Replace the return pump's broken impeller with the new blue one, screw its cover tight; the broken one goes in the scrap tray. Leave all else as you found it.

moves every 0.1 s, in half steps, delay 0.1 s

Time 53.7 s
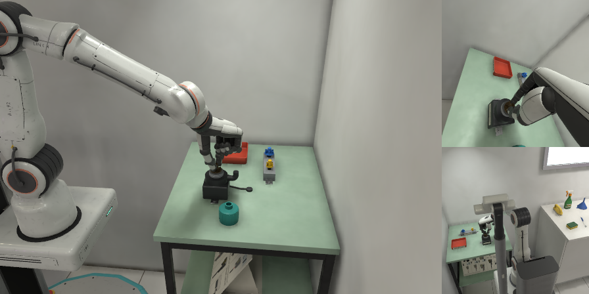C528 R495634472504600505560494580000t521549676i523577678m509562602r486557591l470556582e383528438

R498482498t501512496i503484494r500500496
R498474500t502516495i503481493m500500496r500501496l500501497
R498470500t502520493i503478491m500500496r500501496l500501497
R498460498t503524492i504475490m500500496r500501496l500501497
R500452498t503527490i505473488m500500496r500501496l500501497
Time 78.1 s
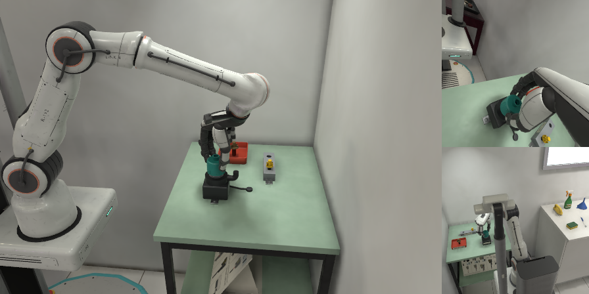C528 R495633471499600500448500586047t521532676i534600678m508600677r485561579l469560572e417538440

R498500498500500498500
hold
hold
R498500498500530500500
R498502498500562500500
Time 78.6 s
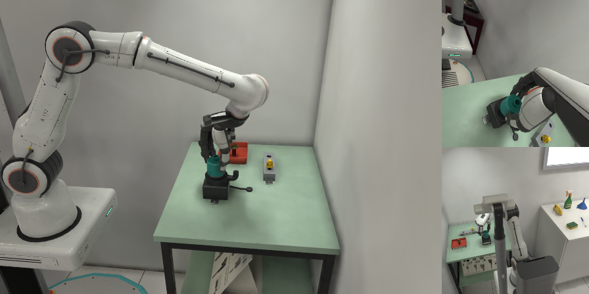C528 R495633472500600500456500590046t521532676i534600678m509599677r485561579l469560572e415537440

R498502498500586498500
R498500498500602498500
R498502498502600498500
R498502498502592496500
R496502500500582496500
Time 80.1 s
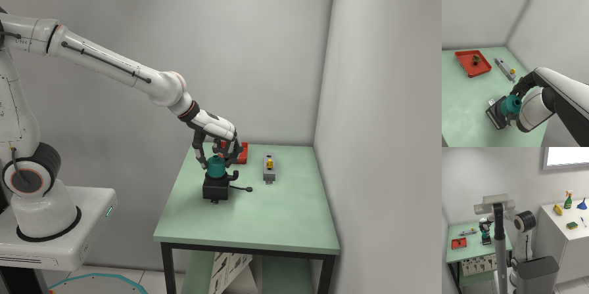C528 R494633471499600500597501526046t521532676i533600678m509599677r485561579l469560572e371527437

R498502502500534500500
R498502500500536500500
R498502500500542500500
R498502502500548500500
R498504502498552500500
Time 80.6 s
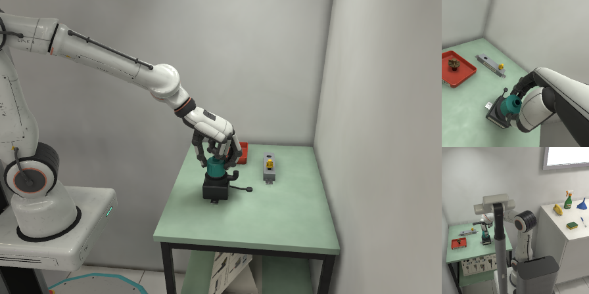C528 R494633471500600501600500490046t520532676i533600678m509599677r485561579l469560572e371527436

R500504502498566500500
R500502500500582502500
R500502500500592502500
R500504500498596502500
R500502500498600502500
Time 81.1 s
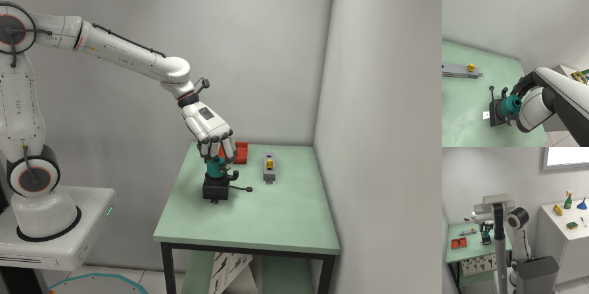C528 R494633471500600501569500427047t521532676i533600678m509599677r485561579l469560572e382528442

R502502500500606502500
R502502500500608504500
R500502500500610504500
R500502500500608502500
R500502498502608502500
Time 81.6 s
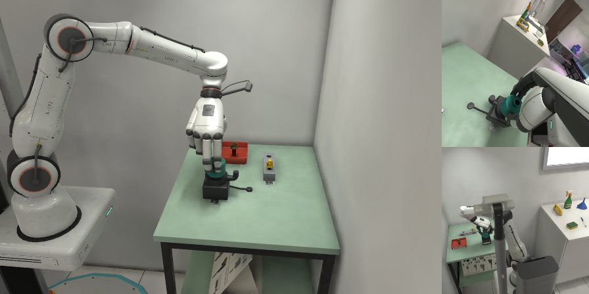C528 R494633472501600500475500403047t521532676i533600678m509599677r485561579l469560572e408536457

R500502498502606502500t505532492
R500502498502604502500
R500502498502586502500
R500500498502546502500
hold
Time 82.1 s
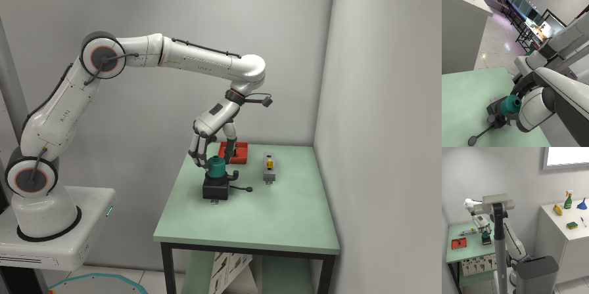C528 R494634472500600499410500457047t521532676i533600678m509599677r485561579l469560572e426547457

hold
Rt504527493i498484496m500489496
R500502498502498500500t501512498i499493499m500495499
Rt500499500i500501500m500501500
R500500498500496500500i500501500m500501500
Rt500498500i500501500m500502500
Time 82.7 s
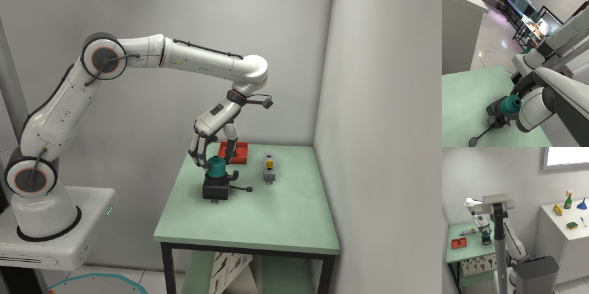C528 R494634472500600500409500458048t522531676i534601678m508600677r485561579l469560572e427547457

R498500498500492498500t500498500i500502500m500502500
R498500496500468498500t500496500i500504500m500504500r500500501l500500501
R498498498500440498500t500496500i500505500m500506500r500499502l500499502
R498496498500414500500i500503500m500504500r500497509l501497508
R498496498500398500500r500498506l502495507
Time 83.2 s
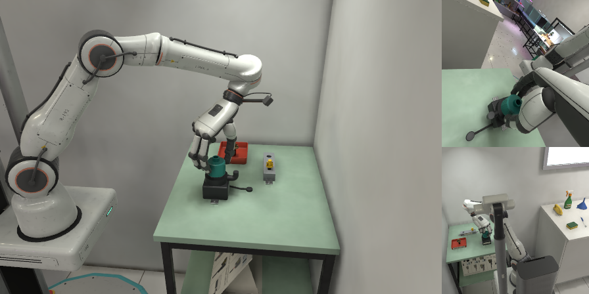C528 R495634472500600501422500437058t522527676i534606678m508606678r486561580l468559573e423545458

R498496498498392498500r500498509l501498507
R498496500498390496500r500499507l500501504
R496496500500392498500r500498504l500501504
R496494498500392498500r500500503
R498494498500394496500
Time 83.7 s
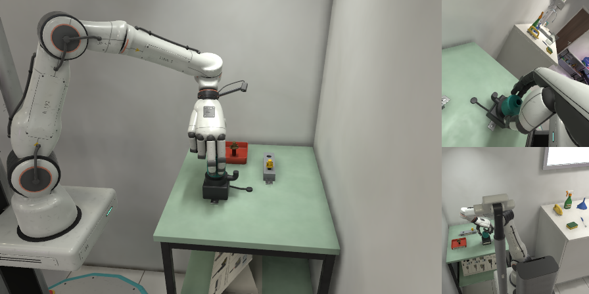C528 R495634472499600500522501402061t522525676i534607678m508607678r486557592l469556583e397531451

R496496500500396496500l501499501
R496496500500398498500
R496496498500402496500
R498496496502414496500
R498496498502432498500
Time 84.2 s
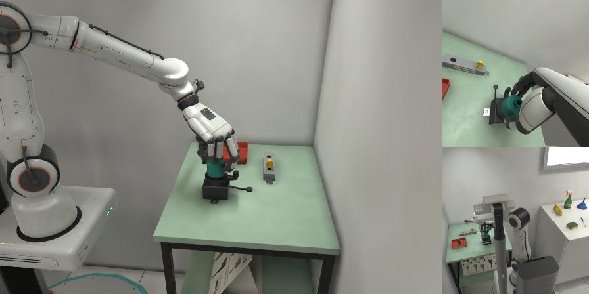C528 R495634472498600499589501454061t522525676i534607678m508607678r486557594l470555584e379527440

R500494498502442498500
R500494496502452498500
R500496496502458498500
R500496496502462498500
R500496496502466498500
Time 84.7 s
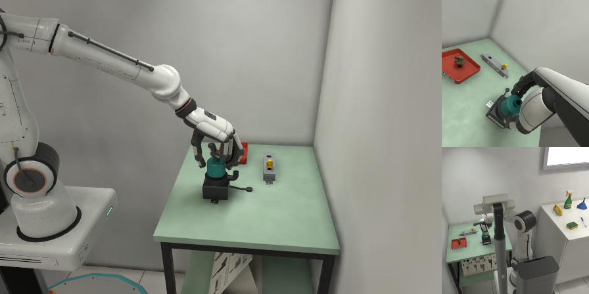C528 R494634472499600499600501506061t522525676i534607678m508607678r486557594l470555584e371527437

R500498496502466498500
R500498498502466500500
R500498498502466500500
R500498498502466500500
R500498498502462500500
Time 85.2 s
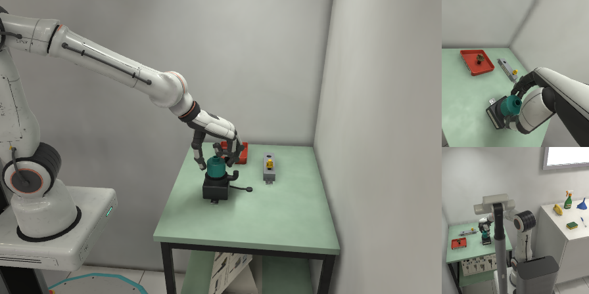C528 R494634472500600499592501538061t522525676i534607678m508607678r486557594l470555584e372527437

R500498498502458500500
R500498498500454500500
R500498498500446500500
R500498498502438502500
R500498498500428502500
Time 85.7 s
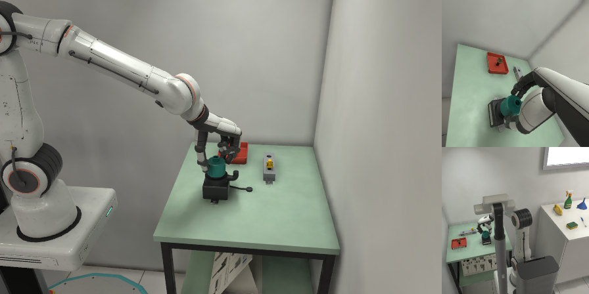C528 R494633471501600499568500573061t522525676i534607678m508607678r486557594l470555584e380527438

R500500498500420502500
R498500498500410502500
R498500498500404504500
R500500498498404504500
R500500498498406504500
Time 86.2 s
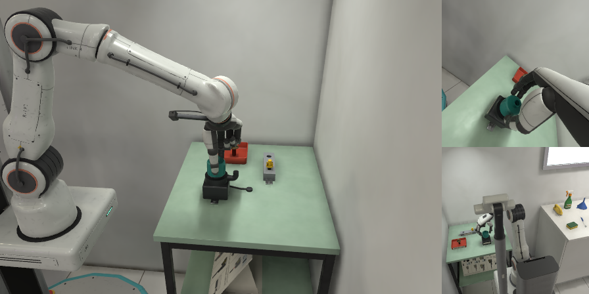C528 R494633472502600500496500600061t522525676i534607678m508607678r486557594l470555584e402532438

R498500498498432504500
R498500498498466504500
R498500496
hold
hold
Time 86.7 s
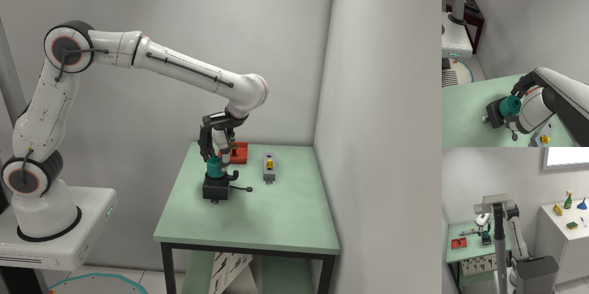C528 R495633472501600500448500585061t522525676i534607678m508607678r486557594l470555584e417538440

hold
hold
R496498498
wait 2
R498500498
hold
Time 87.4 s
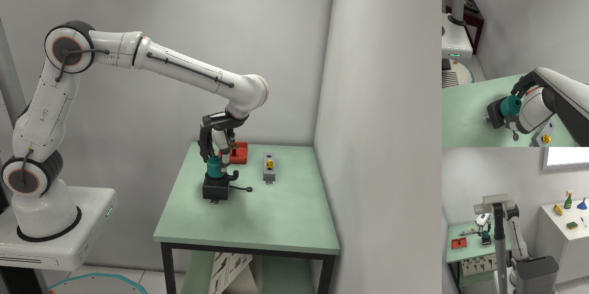C528 R495633471500600500448500586061t522525676i534607678m508607678r486557594l470555584e417538440

Rt500503500i500497500m500498500
R498498498500502500500t500508500i500491500m500492500
Rt500512500i500488500m500489500
R498498498500504500500t500503500i500498500m500499500
R498498498500508500500t500511497i499495498m500497498r500500497l500501498
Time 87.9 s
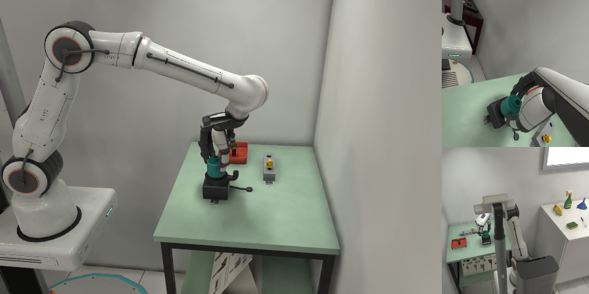C528 R494634471500600500449500586050t522531677i534601679m508602678r486557594l470555584e417538440

R498498498500532500500t502524494i498490497m500491496r500500496l501500496
R498498500502560498500t503530492i498485496m500486495r500500496l501501496
R498496500502582498500m500487496r500500496l501501496
R498496500502596498500t503531492i498483496m500486496r500500496l501501496
R498496500502596498500r500501496
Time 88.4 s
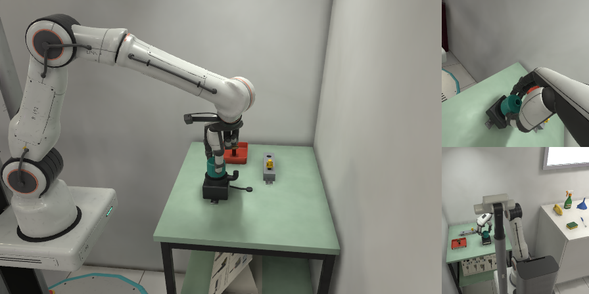C528 R494634471499600499488500599047t521533676i534601678m509601677r486557589l470556580e407533438

R498496500502592496500r500501496l500501497
R498496500500582496500r500501496l500501497
R498496500500572496500
R498496500500564496500r500501497l500501497
R498498500500556496500
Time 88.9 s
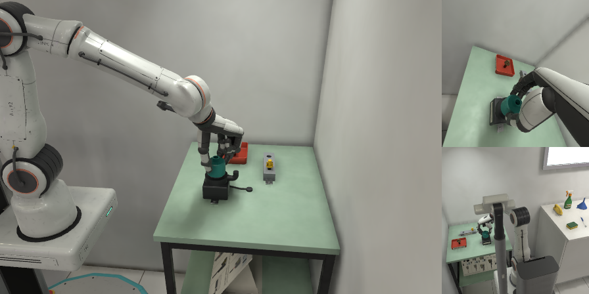C528 R494634471499600500569501573047t521533676i534600678m509601677r486558583l470558575e380527438

R498498500500550498500r499502498l500501498
R500496498500542498500
R500496498500538498500
R500498500500536498500r500502499
R500498500500534498500
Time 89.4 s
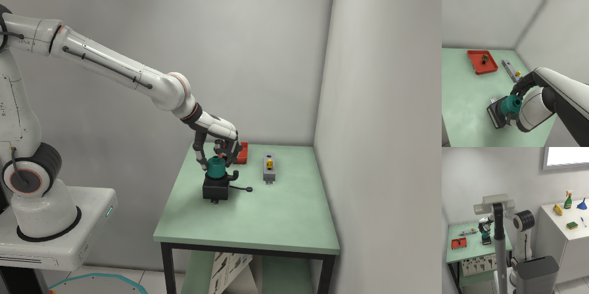C528 R494634471499600500592501540047t521533676i534600678m509601677r486560580l469559572e373527437

R500498500500532498500
R500498500500532500500
R500498500500536500500
R500498500500538500500
R498498500500540500500
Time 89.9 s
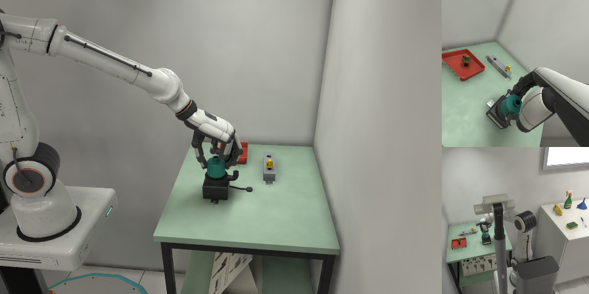C528 R494634471499600500600501505047t521533676i534600678m509601677r486561580l469559572e371527436

R498498498500548500500t505531492
R500498498498556500500
R500498498498568500500
R500498498500580500500
R500498498500590502500
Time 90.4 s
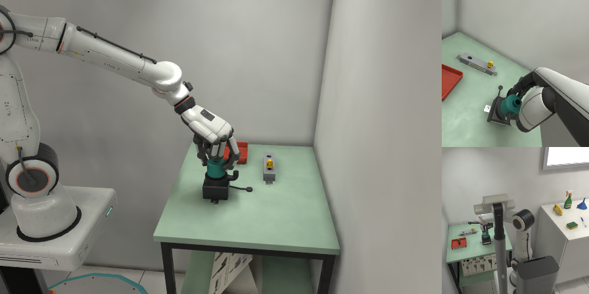C528 R494634471500600500592500461047t522533676i534600678m509601677r486561580l469559572e376527438

R500498498498598502500
R500498498498604502500
R500498498498608504500
R500498498500610504500
R500498498500610504500
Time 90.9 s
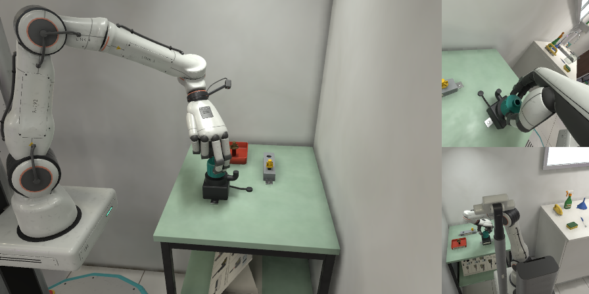C528 R494634472501600500524500403047t522532676i534600678m509600677r486561580l469559572e398532452

R500498498500610504500
R498498496502610504500
R498498496502606502500
R498498498502600502500
R498498498502578502500
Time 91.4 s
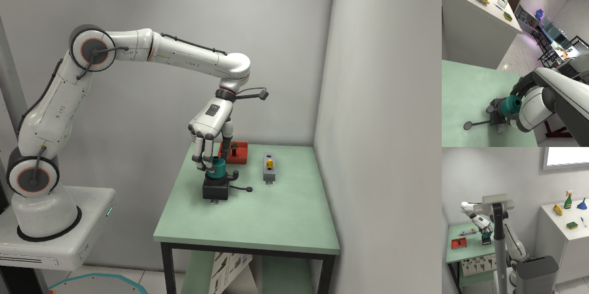C528 R495634472501600499423500436047t521532676i534600678m509601677r486561580l469559572e424546458

R496496498504542502500
R496496498t506532491
hold
R498496498502500502500
hold
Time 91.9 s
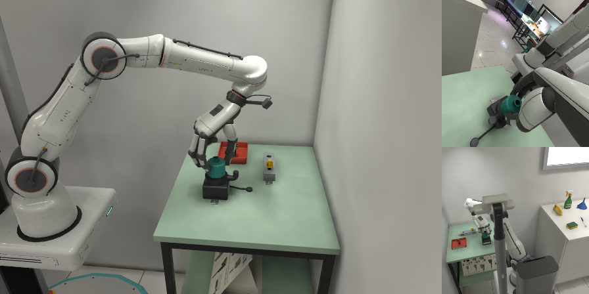C528 R495634472501600499409500459047t522532676i534600678m509600677r486561580l469559572e426547457

hold
Rt503520496i499491498m500492498
R496496498502498500500t500503500i500498500m500499500
R496496498502496500500t500499500i500501500m500501500
Rt500499500i500502500m500502500
R498498500500496502500t500499500i500502500m500502500
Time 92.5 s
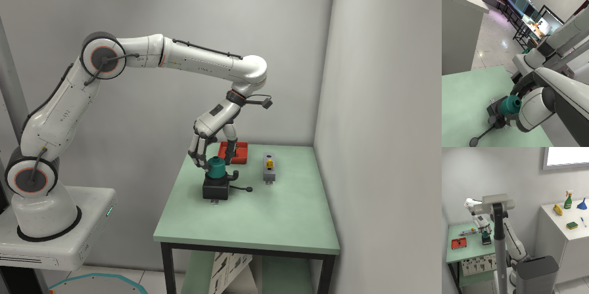C528 R494634472500600500410500457050t521530677i534601678m509602677r486561580l469559572e426547457

R498498500500492500500t500499500i500503500m500502500
R498500500500468500500t500496500i500504500m500505500r500498503l501498503
R496498498500440500500i500504500r500496505l500498505
R496498498500416500500r500495506l501496506
R498498498500398500500t500499500r500499508l501498507
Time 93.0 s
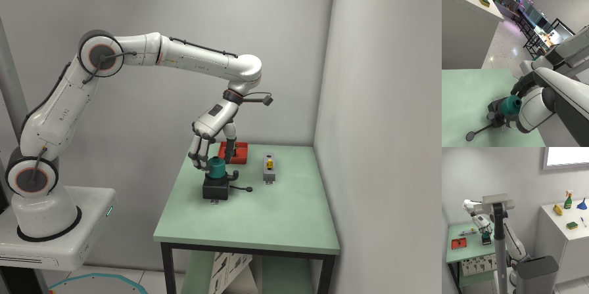C528 R495634472500600500423500437059t521526677i534606678m509607677r486559583l469557575e423545458

R498498500500392498500r500500506l501500505
R496498500500392498500r500501505l500501504
R496496500498392498500r500500503l501500503
R496496500498392498500r500500503
R496498498500394498500
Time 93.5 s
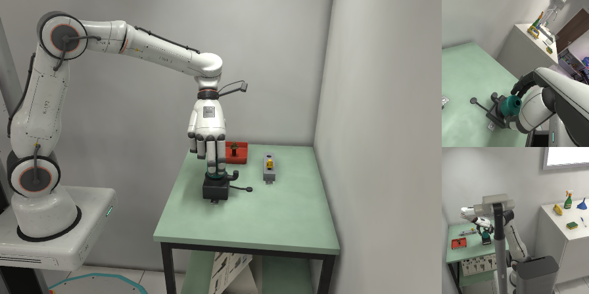C528 R495634471499600500512500401061t521525677i534607678m509608677r486557592l469556583e402533454

R496498498502396498500l500500501
R496498498502400498500
R496496498502402496500
R496496498502412496500
R496496498502432496500
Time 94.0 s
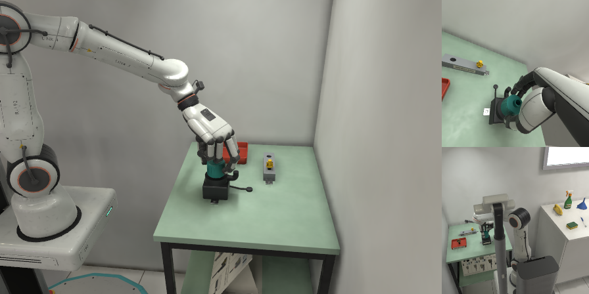C528 R494634472498600499589501455061t521525677i534607678m509608677r486557594l470555585e378527440

R498498498502444498500
R500498498502452498500
R500496496502460498500
R500496496502464498500
R500498496502466500500
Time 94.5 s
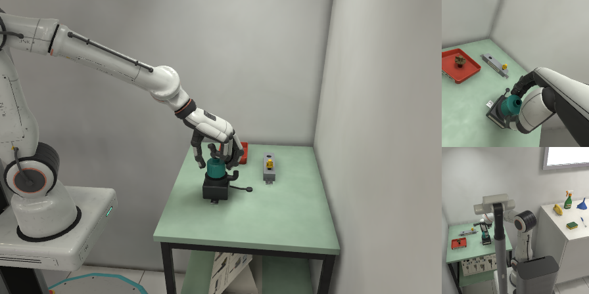C528 R494634472499600499600501506061t521525677i534607678m509608677r486557594l470555585e371527436

R500500496502468500500
R500500498502468500500
R500498498502466500500
R500498498502466500500
R500498498502462500500
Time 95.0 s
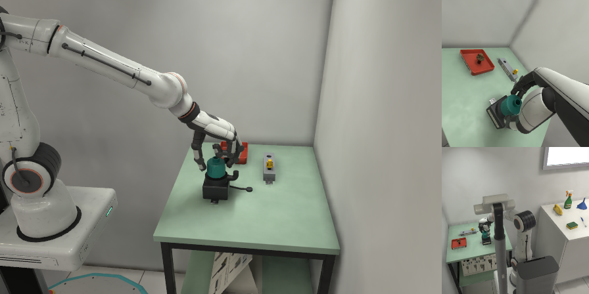C528 R494634471500600499592501538061t521525677i534607678m509608677r486557594l470555585e372527437

R500498498500458500500
R500500498500454500500
R500500498502446502500
R500498498502438502500
R500498498502428502500
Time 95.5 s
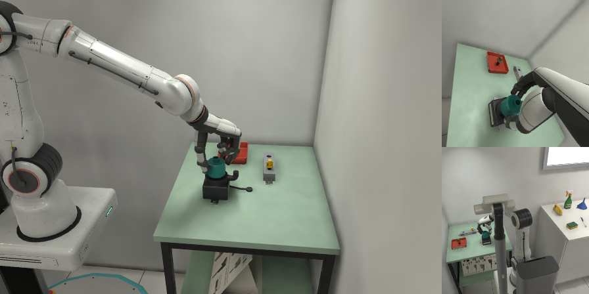C528 R494634471500600499568501573061t521525677i534607678m509608677r486557594l470555585e380527438

R498500500500420502500
R500502498500412502500
R500500498500404502500
R500500496500402504500
R498500498498406504500
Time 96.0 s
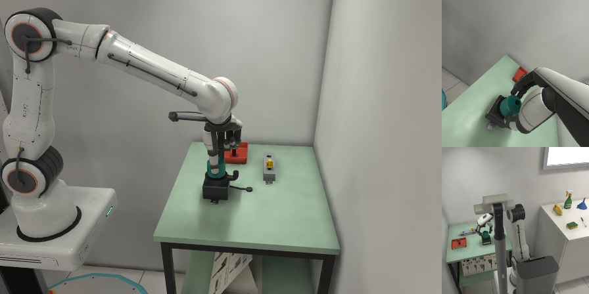C528 R495634471502600500496500600061t521525677i534607678m509608677r486557594l470555585e403532438

R498502498498430504500
R498502498498470504500
R498500498
hold
hold
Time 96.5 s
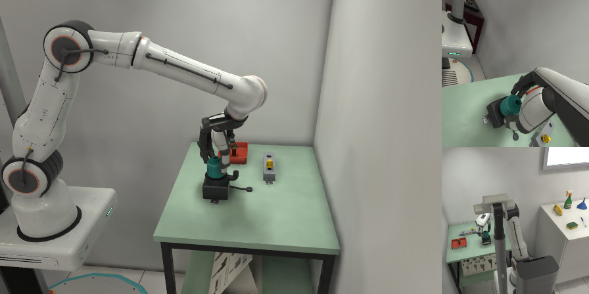C528 R495634471501600501448500586061t521525677i534607678m509608677r486557594l470555585e416538440

Rt500506500i499494500m500495500
R498498498500502500500t500512500i499489500m500490500
R498498498500504500500i500490500m500489500
R498498498500508500500t500505499i500499500m500500499r500500499l500500499
R498500498500532500500t502517496i499494498m500496498r500500496l501501497
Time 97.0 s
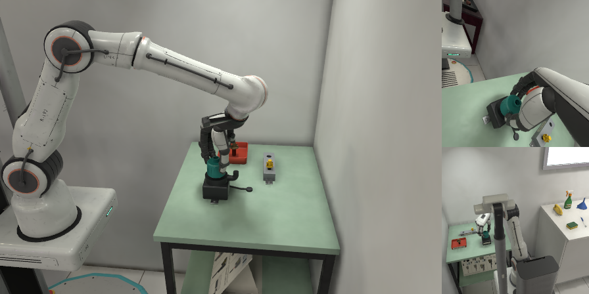C528 R495634472500600500450500587049t521530677i534601679m509601678r486557594l470555585e417538440

R498500498500560500500t503529492i498488496m500491496l501501496
R496498498500582500500t503531491i498485496m500488496r500500496l501501496
R496498500502596498500t504532491i498482496m500485496r500500496l501501496
R496496500502596498500r500500496
R496496500502592496500r500501496l500501497
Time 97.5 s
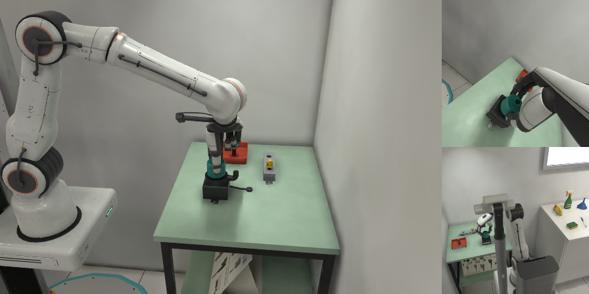C528 R495634471499600499506501600047t520533676i534601678m509601677r486557588l470557580e402532438

R496498500500582496500m499486496r500501496l500501497
R496498500500574496500
R498498500500564498500r499501496l500501497
R498498500500556498500
R498498500500550498500t505532491i497483496r499501497l500501497
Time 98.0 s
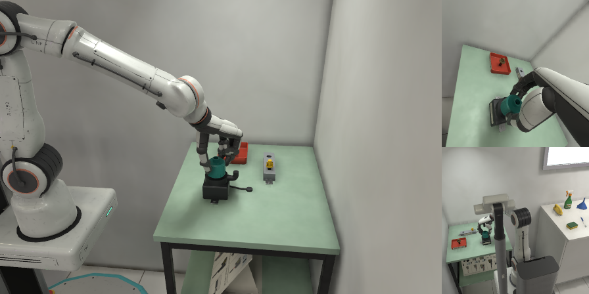C528 R494634471498600500576501565047t520533676i535600678m508601677r486559582l469559574e378527438

R498498500500544498500
R498498500500538498500r500502499
R500498500498534498500
R500498502498534498500
R500498502500534498500
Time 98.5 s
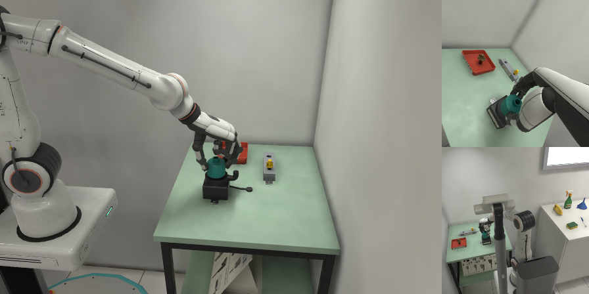C528 R494634471499600500594501534047t521533676i534601678m508601677r486560580l469559572e372527437

R500498500500534500500
R500498500500534500500
R500498500498534500500
R500498500498540500500
R500500500498546500500
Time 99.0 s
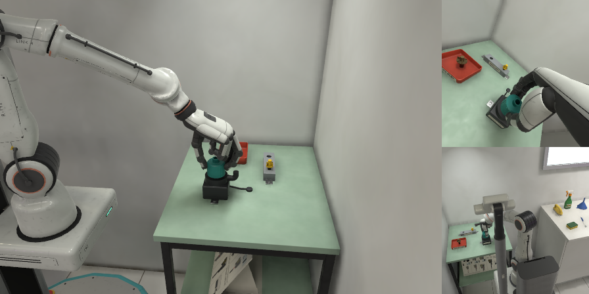C528 R494634471499600500600501498047t521533676i534601678m508601677r486560580l469559572e371527436

R500500500500552500500
R500500500500566500500
R500500500498580502500
R502500500498588502500
R502500500498594502500
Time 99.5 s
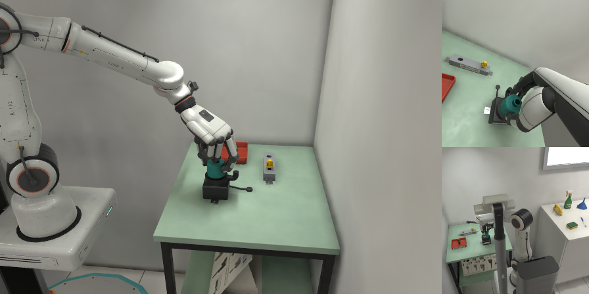C528 R494634471500600501585500447047t521533676i534601678m508601677r486560580l469559572e379527440

R500498498498600502500
R502498498498602504500
R502500498500610504500
R500498498500610504500
R500498496500608502500
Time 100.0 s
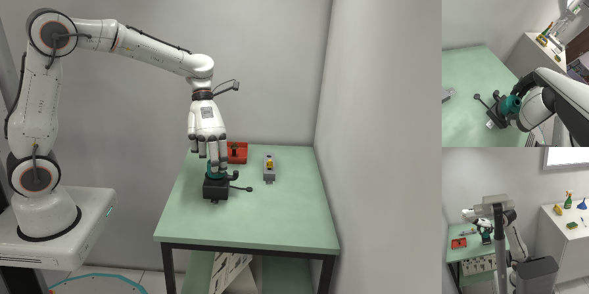C528 R494634472501600500507500400047t521532676i534600678m508600677r486560580l469559572e402534455

R500498496502610502500
R498498496502606502500t506533491m500487496r499501499
R498498496502602504500
R498498498502586502500
R498498496502548502500
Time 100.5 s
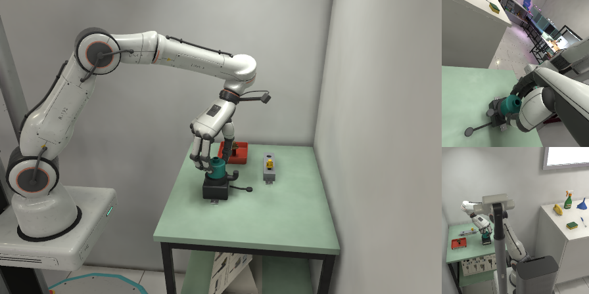C528 R494635472501600499420500440047t521532677i534600678m508600677r485561579l469559572e424545458

hold
hold
Rt503522495i498489498m500492498
R498498496502498500500t501505499i500497499m500498499
R498498496502496500500t500499500i500501500m500501500l500500501
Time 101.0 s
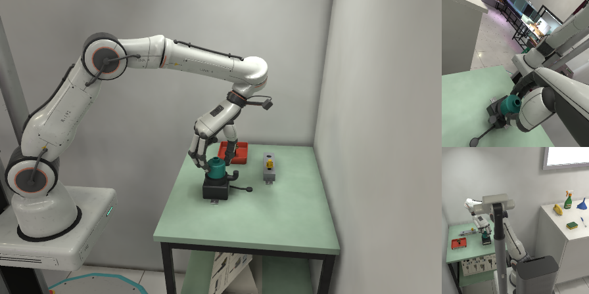C528 R494635472500600500409500458048t521531677i534601678m508600677r485561579l469559572e427547457

Rt500499500i500501500m500501500l500500501
R498498498500496500500t500499500i500502500m500502500l501500500
R498498498500492500500t500499500i500503500m500503500l501500500
R498498498500468500500t500495500i500505500m500506500r500499502l501499502
R498498500500440500500t501495500r500500505l501496504
